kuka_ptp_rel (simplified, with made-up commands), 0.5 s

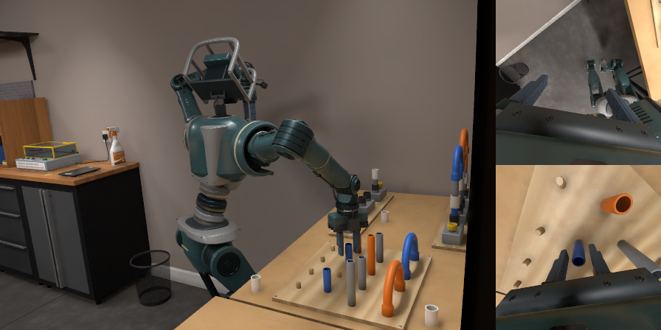R joints 51 114 -87 132 -101 56 -52, 199 -452 46, -1 -1 -100, 96 -28 -1, 39. L joints 0 132 34 114 142 -96 25, 302 269 412, 0 -1 -100, -27 -96 1, 110. Torso joints 394. Base. Camera -625 -1344 585, 48 85 -21, 86 -50 -8

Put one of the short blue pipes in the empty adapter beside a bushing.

R: PTP_REL {A1 -0.02, A2 -0.15, A3 -0.01, A4 -0.16, A5 0.00, A6 -0.01, A7 -0.02}
R: GRIP(0.0)
